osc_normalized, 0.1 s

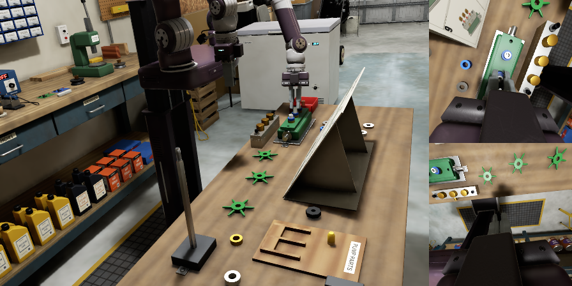R 279 -249 1078, 0 0 -100, 8 -100 0, 5. L 401 36 906, 5 -35 -94, -99 -15 0, 13. Base. Camera 772 -1285 1385, -44 80 -40, 89 44 -11

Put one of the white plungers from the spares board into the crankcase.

[0.000, 0.000, 0.000, 0.000, 0.000, 0.000, 1.00, 0.001, 0.005, -0.012, 0.000, 0.000, 0.000, 0.99, 0.000, 0.000, 0.000]
